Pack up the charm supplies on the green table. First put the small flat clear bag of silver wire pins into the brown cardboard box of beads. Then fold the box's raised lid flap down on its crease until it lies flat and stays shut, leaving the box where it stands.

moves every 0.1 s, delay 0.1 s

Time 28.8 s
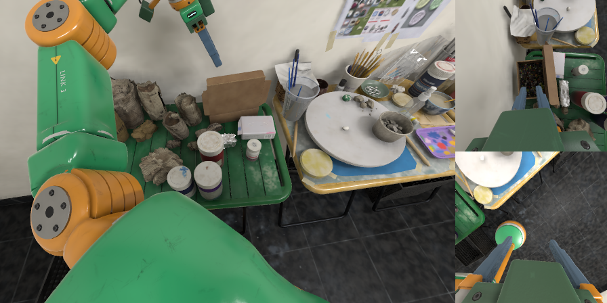C559 R594558254500600500580500440080e580514208 L495576363538592509523500403020e450536314

hold
hold
hold
hold
hold
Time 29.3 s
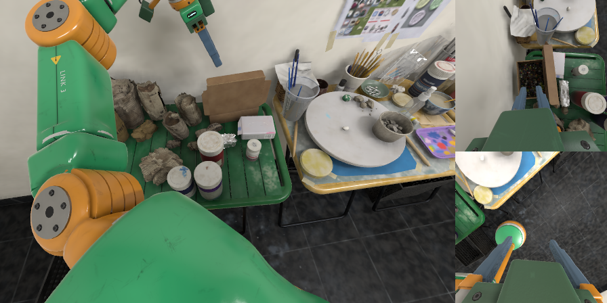C559 R594558254500600500580500440080e580514208 L495576363538592509523500403020e450536314

hold
hold
hold
hold
hold
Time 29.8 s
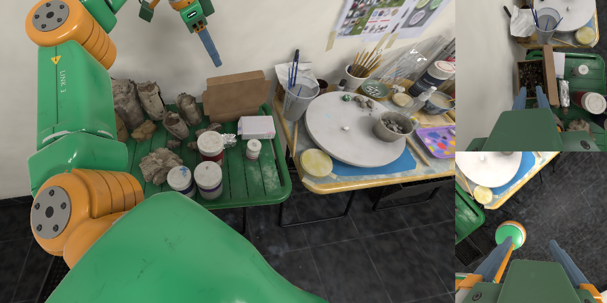C559 R594558254500600500580500440080e580514208 L495576363538592509523500403020e450536314

hold
hold
hold
hold
hold
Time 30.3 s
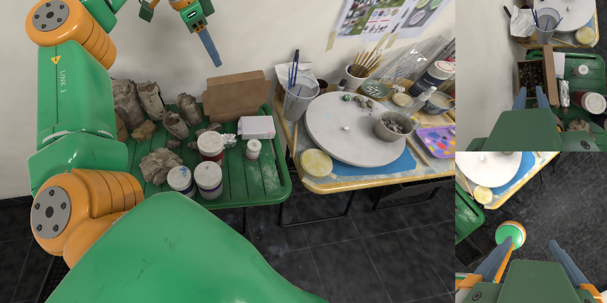C559 R594558254500600500580500440080e580514208 L495576363538592509523500403020e450536314

hold
hold
hold
hold
hold
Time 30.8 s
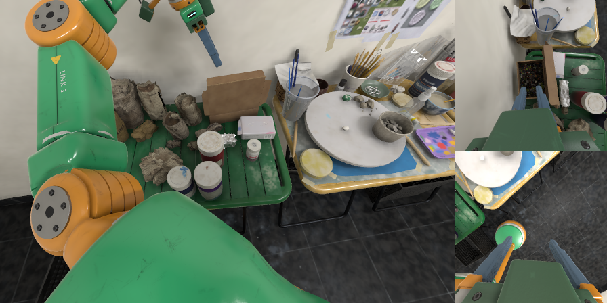C559 R594558254500600500580500440080e580514208 L495576363538592509523500403020e450536314

hold
hold
hold
hold
hold
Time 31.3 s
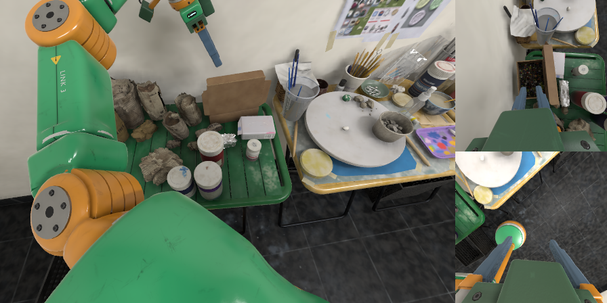C559 R594558254500600500580500440080e580514208 L495576363538592509523500403020e450536314

hold
hold
hold
hold
hold
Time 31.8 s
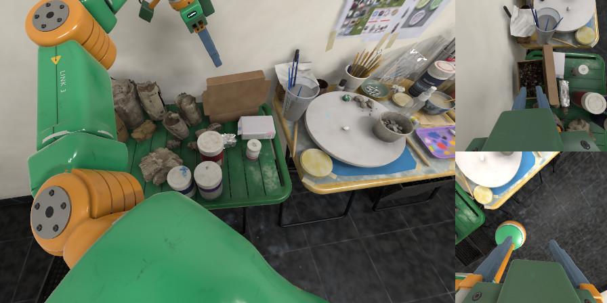C559 R594558254500600500580500440080e580514208 L495576363538592509523500403020e450536314

hold
hold
L501499496500495500497
L503498494500490499493
L505496491501483499500
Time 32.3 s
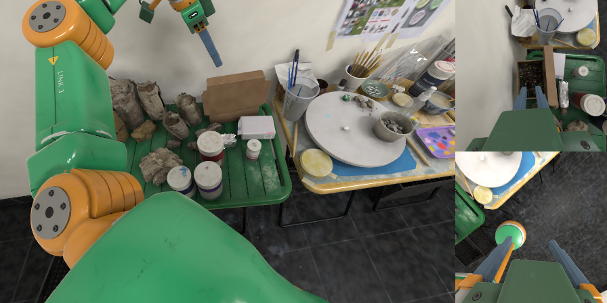C559 R594558254500600500580500440080e580514208 L496576362537592511528500404013e450536314

L506495489501478499495
L507494487501475498500
L508495487501473498494
L507496486500472498500
L507496486500472498500
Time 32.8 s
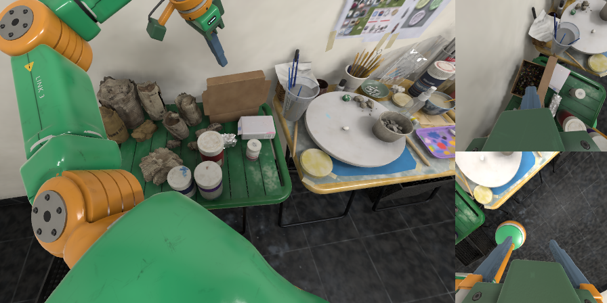C559 R594558254500600500580500440080e580514208 L499573356531591527566500425000e443536311

L508497484500473498500
L509499482501473499500e510490501
L509502481501472499500e513487501
L509504481500473498500
L508508484500475498500
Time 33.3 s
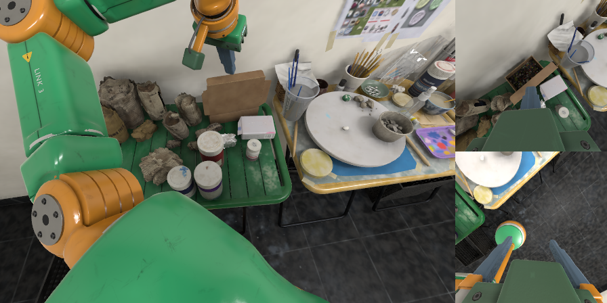C558 R595556258500600500581500441080e582512212 L504571349513590541596499473000e448528313

L507513488500479499500
L506520496500484500500
L506524503499489499500
L502519509499493499500
L499511512
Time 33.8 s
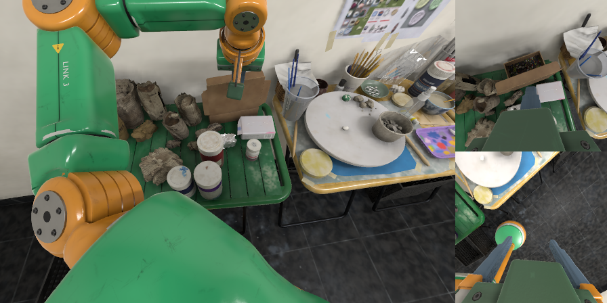C558 R595556258500600500581500441080e582512212 L507581349501591542600499500000e456529316

L496505514
L495503515
L495503515
L496503513
L498502507
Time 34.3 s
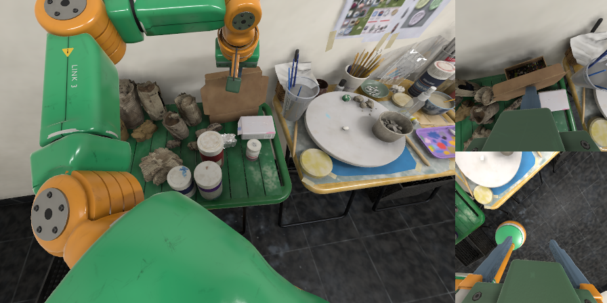C558 R595556258500600500581500441080e582512212 L505584356501591542600498501000e456531316

L499500502
hold
hold
hold
hold
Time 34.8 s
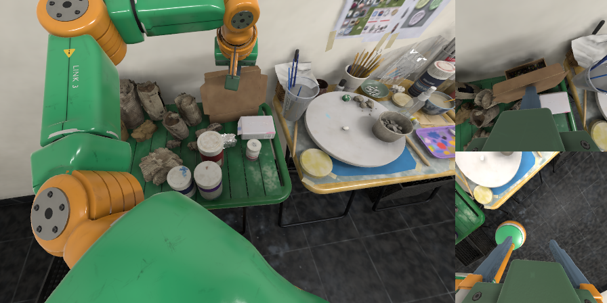C558 R595556258500600500581500441080e582512212 L505584357502591542600498500000e456531316

hold
hold
hold
hold
hold
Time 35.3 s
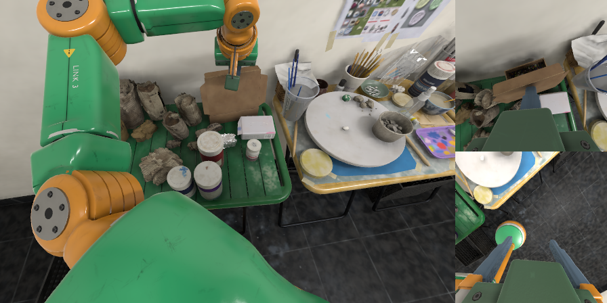C558 R595556258500600500581500441080e582512212 L505584357502591542600498500000e456531316

hold
hold
hold
hold
hold
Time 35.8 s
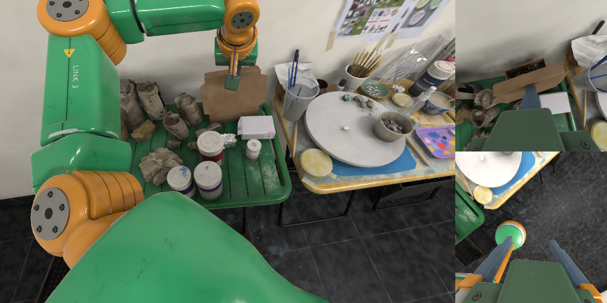C558 R595556258500600500581500441080e582512212 L505584357502591542600498500000e456531316

hold
hold
hold
hold
hold
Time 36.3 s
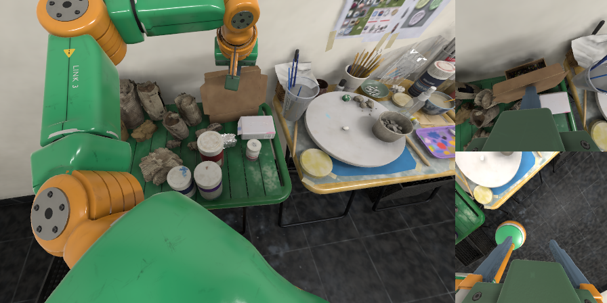C558 R595556258500600500581500441080e582512212 L505584357502591542600498500000e456531316

hold
hold
hold
hold
hold
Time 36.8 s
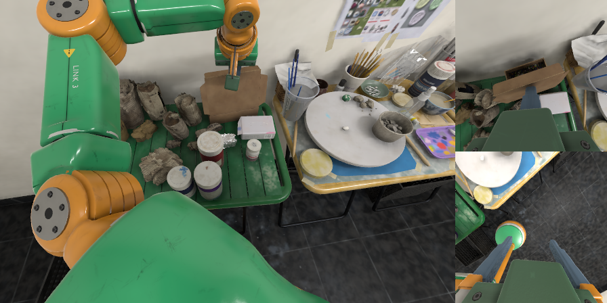C558 R595556258500600500581500441080e582512212 L505584357502591542600498500000e456531316

hold
hold
hold
hold
hold
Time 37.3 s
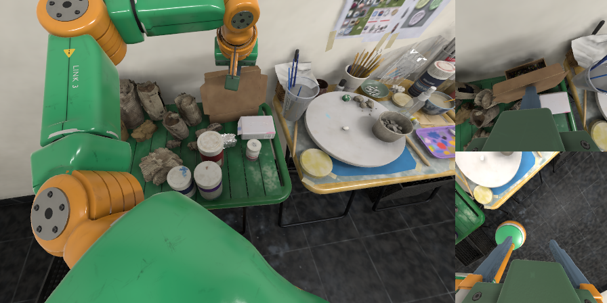C558 R595556258500600500581500441080e582512212 L505584357502591542600498500000e456531316

hold
hold
hold
hold
hold
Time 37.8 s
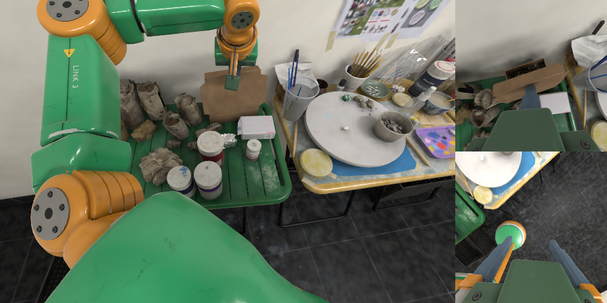C558 R595556258500600500581500441080e582512212 L505584357502591542600498500000e456531316

hold
hold
hold
hold
hold
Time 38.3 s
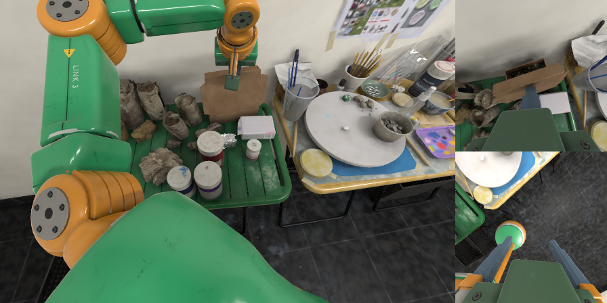C558 R595556258500600500581500441080e582512212 L505584357502591542600498500000e456531316

hold
hold
hold
hold
L497504507
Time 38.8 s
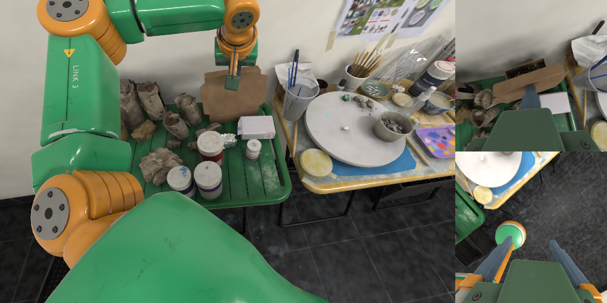C558 R595556258500600500581500441080e582512212 L505584357502591542600498500000e456531316

L495510515
L494516520
L493519522
L493522521e505508503
L494524519
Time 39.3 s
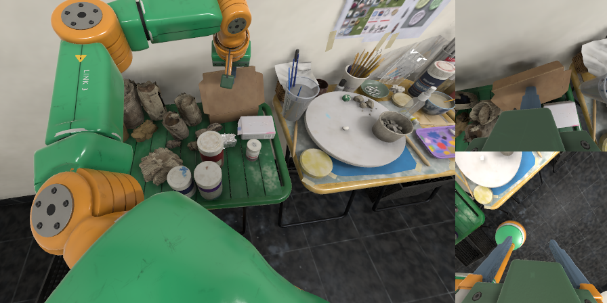C559 R594558254500600500580500440080e580514208 L503594364502591542600498499000e456537316

L494524518501500500500
L494524516
L495521510
L497517503
L498513499
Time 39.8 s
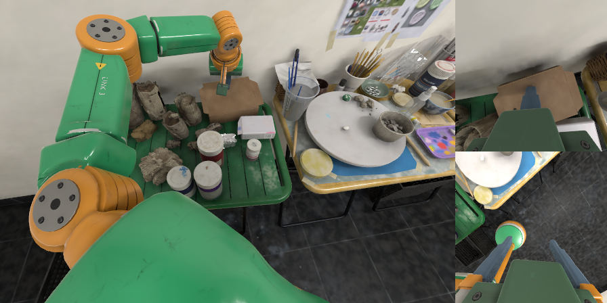C559 R594558254500600500580500440080e580514208 L500606372502591542600498500000e458542317

L498510498
L499506499
hold
hold
hold
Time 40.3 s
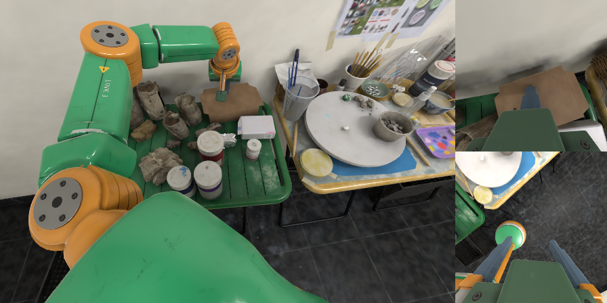C558 R595556258500600500581500441080e582512212 L499607374501591542600498501000e458542319

hold
hold
L500500500
hold
hold
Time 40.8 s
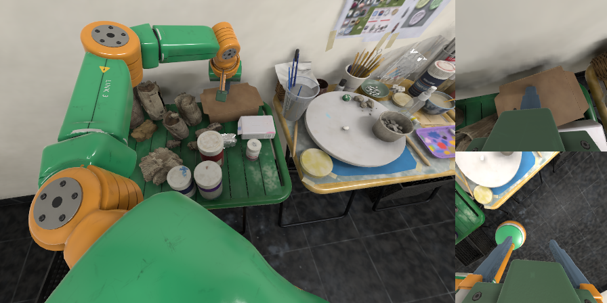C558 R595556258500600500581500441080e582512212 L499607375501591542600498501000e459542319

hold
hold
hold
hold
hold
